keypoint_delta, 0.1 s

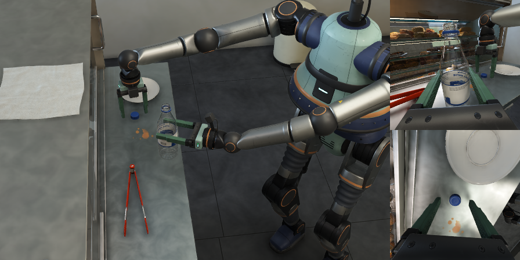R -230 1327 1506, 0 100 0, 96 0 29, 71. L -114 1239 1323, -96 -1 28, 28 -1 96, 62. Camera 1352, -1 69 73, 100 1 0

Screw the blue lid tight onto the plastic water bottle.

R500510500504501502495501500 L500504499499500496502500505
